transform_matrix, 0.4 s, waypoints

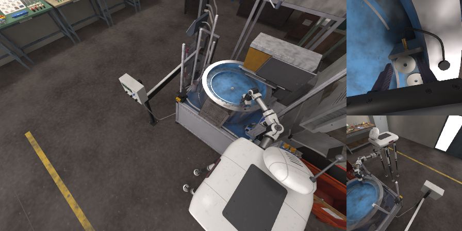R 806 297 101, 2 1 -100, -71 -71 -2, 54. Base. Camera -214 325 1235, 34 33 -88, 68 -73 -1
matrix: 0.708 -0.706 0.020 0.806 -0.706 -0.708 0.008 0.297 0.008 -0.020 -1.000 0.101; gripper: 0.054
base: 0.000 0.000 0.000

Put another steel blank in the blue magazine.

matrix: 0.708 -0.706 0.020 0.806 -0.706 -0.708 0.010 0.297 0.007 -0.021 -1.000 0.100; gripper: 0.035
